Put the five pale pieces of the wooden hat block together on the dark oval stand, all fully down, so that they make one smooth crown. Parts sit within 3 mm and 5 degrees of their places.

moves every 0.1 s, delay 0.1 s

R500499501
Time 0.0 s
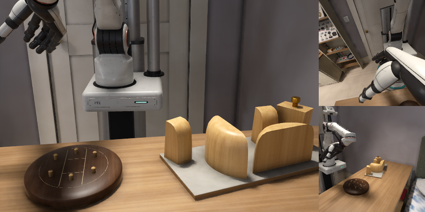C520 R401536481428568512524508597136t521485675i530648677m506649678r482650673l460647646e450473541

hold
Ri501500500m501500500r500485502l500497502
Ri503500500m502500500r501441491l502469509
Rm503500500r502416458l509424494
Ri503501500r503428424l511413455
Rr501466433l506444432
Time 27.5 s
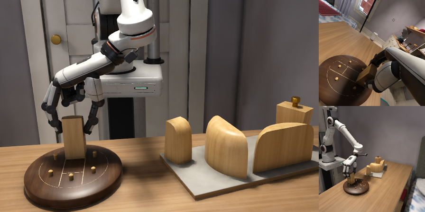C520 R443584451486599494402485488047t522531677i534599678m509599678r485561579l469560572e465460541

Rt500495500i500506500m500506500r500499502l500499502
Rt500491500i500509500m500510500r501496504l500500504
R499494501t499493500i500508500r500498509l500498505
R499485501r500499506l502497508
R499474501r500500504l502496505
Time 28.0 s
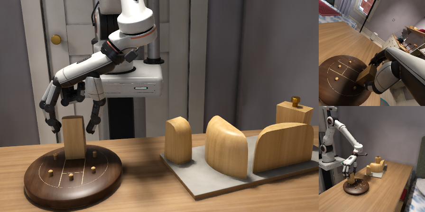C520 R443583451486599494402485488064t522523677i534608678m509609678r486557584l468559576e465459542

R500465501r500500503l501499503
R504464501499499500500r500500503l500500503
R511474502498496500500r500500503l500500503
R525482502496492499500t500498500i500502500m500502500r500500503
R540487503493489498500r500500503
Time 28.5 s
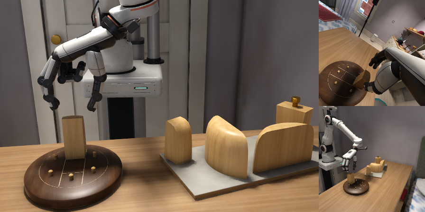C520 R445568451486599491402485486066t521523676i534610678m509610678r486558591l469556583e463455551

R548491504492487498500l501500501
R551494504492487498500
R553497503492486497500
R553499503492486497500
R552501504492486497500
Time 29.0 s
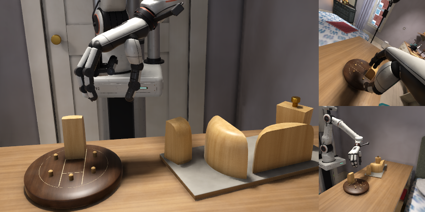C520 R471563451493597475407484466070t521521676i534612678m509612678r486558593l470556585e465452561

R551503504492486497500
R551506503492486496500
R551509503493486496500
R542511502494488497500
R529511502495491498500
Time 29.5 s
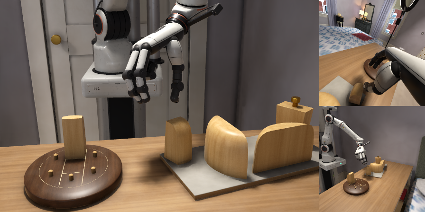C520 R500565452504592461418481446070t521521676i534612678m509612678r486558594l470556585e470452563

R516510501497494498500
R506507501498496498500
R501505501
hold
hold
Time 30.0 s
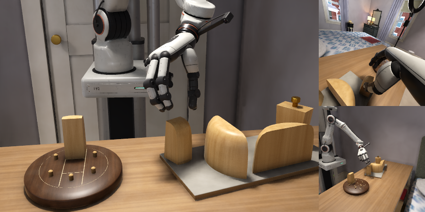C520 R509570452510589456424479439070t521521676i534612678m509612678r486558594l470556585e474453562

hold
R499505500
R499513500
R499523500
R499529501
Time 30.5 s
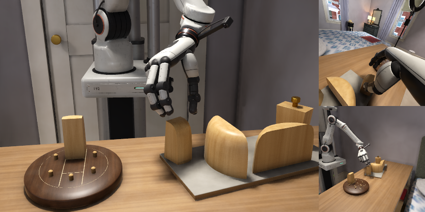C520 R510574452511589457424479439070t521521676i534612678m509612678r486558594l470556585e475454560

R499530501
R499525501t500503500i500497500m500497500
R499518501t500509500i500492500m500491500
R499512501t500512500i500488500m500488500
R499505501t500511500i500488500m500488500
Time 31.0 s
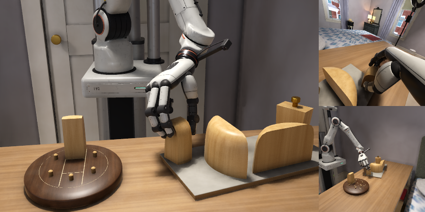C520 R510588452511589457424479439059t521526677i534607678m509606678r486558594l470556585e482459552

R499501501500501500500t500510500i500490500m500495500
Rt500498500i499501500m500495500
R499499501t500504499i499497499m500498499l500500499
Rt501515496i498492498m499492497r500500496l500500497
Rt502526494i499487497m499489496l501500496
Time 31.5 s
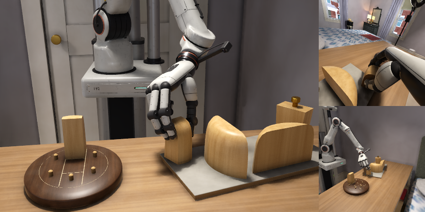C520 R510589452510589457423479439046t521531677i534600678m509598678r486558593l470556584e483459551

Rt502528493i499486497m499488496r500500496l501501496
Rt502528493i499485497m500487496r500500496l501501496
R499498501m500486496r500500496
R499493501r500501496l500501497
R499487500m499487496r500501496l500501497
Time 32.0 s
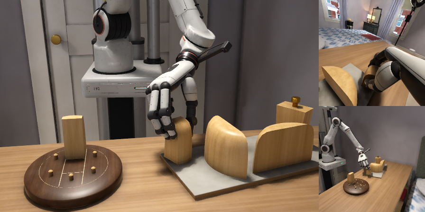C520 R510589452510590457423480439043t521533676i534598678m509597678r486557587l470557578e483459551

R499482500
R499480501r500501496l500501497
R499486501
Rr499501497l500501497
hold
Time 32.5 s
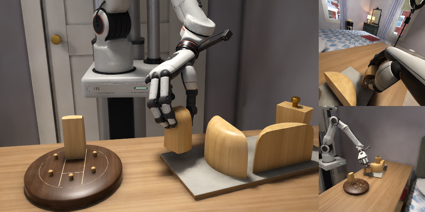C520 R510581452510590457423479439043t520533676i534598678m509596678r486559581l469559574e479456556

Rt503529493r499502498
R497498500
R490498496500502499500
R481497491500505499500
R471496486500507499500t503527493i498487497m499488496
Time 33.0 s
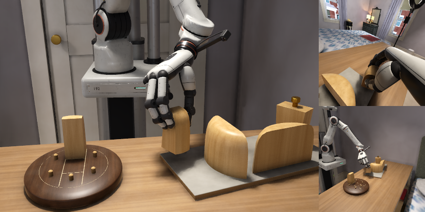C520 R507581451510589456422480441043t521533677i534598678m509596678r485560579l469559572e479456555

R464494483500509500500
R459492480500510500500
R459492479499510500500
R458492479499511499500
R457491479500512499500
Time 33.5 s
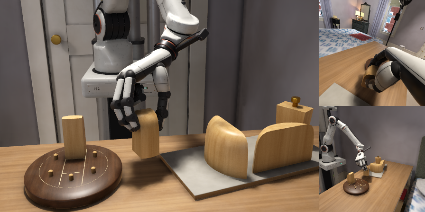C520 R487578440503589455413481455043t521533676i533598678m508596678r485560579l469559572e474457551

R457491479500512500500
R457491478499511501500
R457492478499511500500
R458493479500511500500
R458495479500511500500
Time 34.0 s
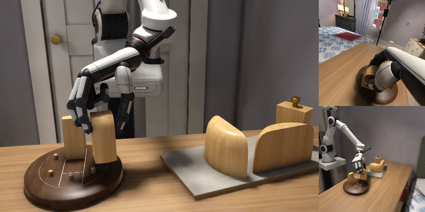C520 R463575428496590456405483474043t521533676i533598678m508596678r485560579l469559572e469458545

R461499480499510500500
R472502487499508500500
R484504493499505501500
R493504497499503501500
R497504499
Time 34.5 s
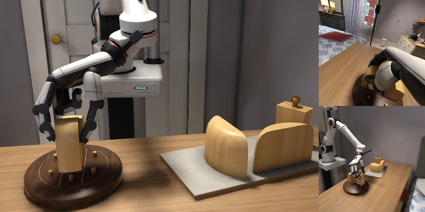C520 R448576420490590457402483487043t521533676i533598678m508596678r485560579l469559572e466462536

hold
R499499501
hold
hold
R499503502
R499507502501500500500
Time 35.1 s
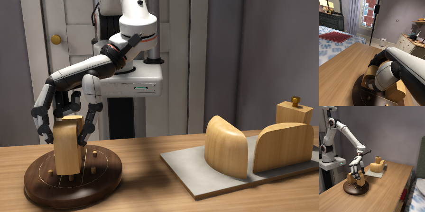C520 R447577420490590457402483488043t521533676i533598678m508596678r485560579l469559572e466463535

R499509502
R500506501
R500507501
R500507501
R499507501
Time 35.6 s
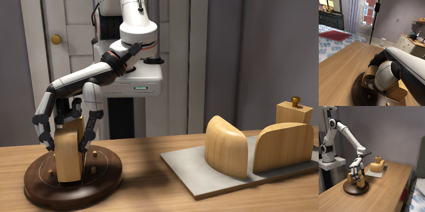C520 R447582420490590458402483488043t521533676i533598678m508596678r485560579l469559572e466465533

R499505501
R499503501
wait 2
Rt502520495i499490498m500491497
R499498501t501507499i500497499m500497499
Rt500499500i500501500m500501500
R499498501t500499500
Rt500499500i500502500m500502500
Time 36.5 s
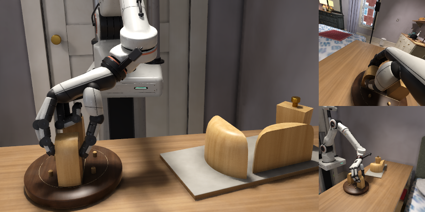C520 R447584420490590458402483488046t521531677i534599678m509597678r485560579l469559572e467466532

Rt500499500i500503500m500503500
Rt500496500i500506500m500507500r500499502l500499502
Rt500490500i500510500m500511500r501496504
R500495501i500508500r500498509l501497507
R500487501t500496500r500499506l501499504
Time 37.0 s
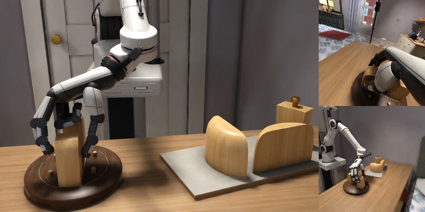C520 R447584420489590458402483488062t521524677i534607678m509607678r486558582l468558574e467466532

R500475501t500501500r500500504l502497505
R499464501r500500503l501498504
R501457501501497501500l501498504
R506452502502490503500r500500503
R515453504504485504500t500497500i500503500m500503500r500500503l500500502
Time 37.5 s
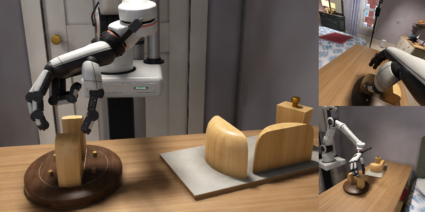C520 R448567420490590458403482484066t521523677i534610678m509610678r486557590l470554582e465461539

R524460506504484505500r500500503l500501502
R534468508504483505500
R542476510504482505500
R546482510504483505500r500500501
R548489511504483505500
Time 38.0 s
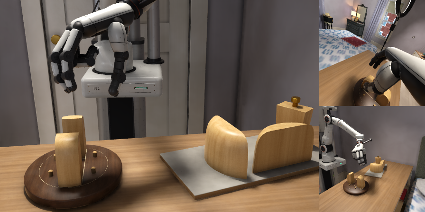C520 R465549424493592463415475453071t521520677i534613678m509613678r486557593l470555584e464454554

R549494511504482505500
R550497512504482505500
R550499511504482504500
R551502511505482504500
R550505511505482504500
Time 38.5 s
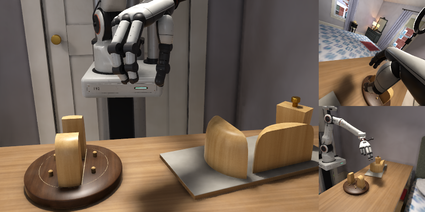C520 R492547430494595468438472427072t521520677i534613678m509613678r486557594l470555584e467452559

R550506511504482505500
R550507511504482505500
R549509511504482504500
R548510511505482504500
R549511511505482504500
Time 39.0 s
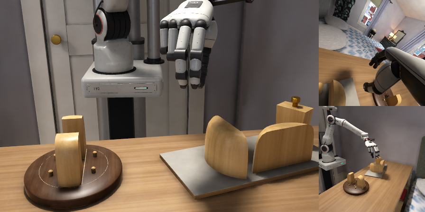C520 R520551436493596474468473409072t521520677i534613678m509613678r486557594l470555584e472454559

R549512510504482504500
R548513510504482504500
R549514511504482504500
R548515511504482504500
R547517510505482504500
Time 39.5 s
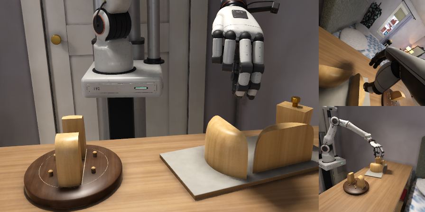C520 R547558441491597479503480402072t521520677i534613678m509613678r486557594l470555584e481457555

R547518510505482504500
R542519509504484503500
R533517508503487502500
R522514505502490501500
R512510503501494500500
